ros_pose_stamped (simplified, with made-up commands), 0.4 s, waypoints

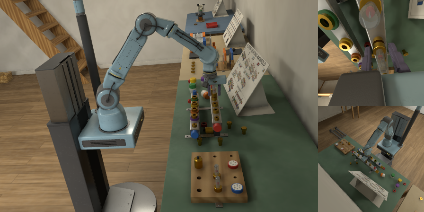R 572 41 961, -1 0 -100, 100 -5 -1, 37. Base. Camera 538 -1337 1591, -15 89 -44, 99 11 -11
pose: {position: {x: 0.5725, y: 0.0408, z: 0.9612}, orientation: {x: -0.724, y: -0.690, z: 0.001, w: 0.004}}
gripper: {position: 0.0365}
base: {forward: 0.0000, left: 0.0000, turn_left: 0.000}

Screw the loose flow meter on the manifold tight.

pose: {position: {x: 0.5767, y: 0.0316, z: 0.9621}, orientation: {x: -0.478, y: -0.879, z: 0.001, w: 0.007}}
